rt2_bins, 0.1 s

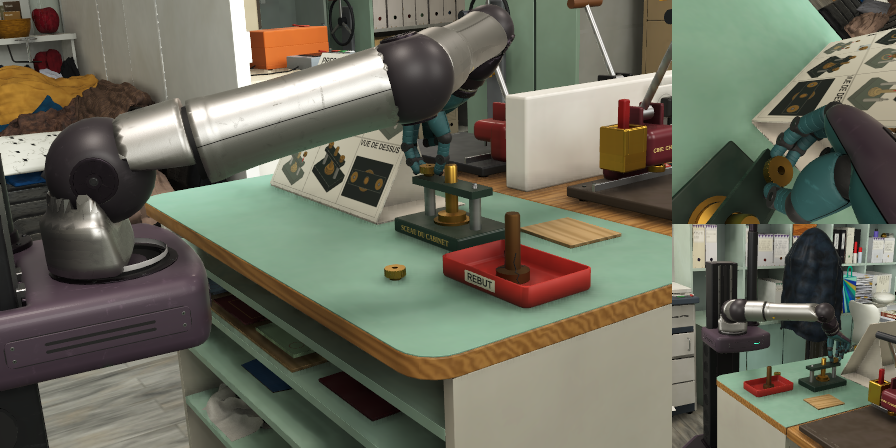R 601 234 107, 1 -2 -100, -32 95 -2, 23, tips 15 28 124, 24 65 125, 6 65 125, -10 40 65, -21 39 58. Camera -53 -908 382, 38 89 -27, 91 -41 -7

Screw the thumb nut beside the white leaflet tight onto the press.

0 128 128 128 128 127 89 237 128 130 128 128 127 128 128 127 128 128 128 127 128 128 127
